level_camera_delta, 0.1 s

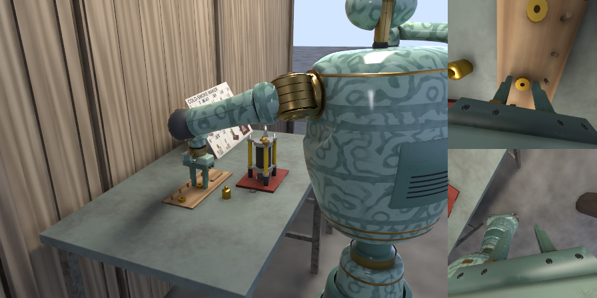R 597 321 1431, 0 100 -1, 89 0 45, 48. L -115 629 1292, 0 100 0, -84 0 54, 42. Base. Camera 654, -1 36 93, 100 4 0

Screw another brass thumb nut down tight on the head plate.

R500500500 L501499500500501500460 B500500500
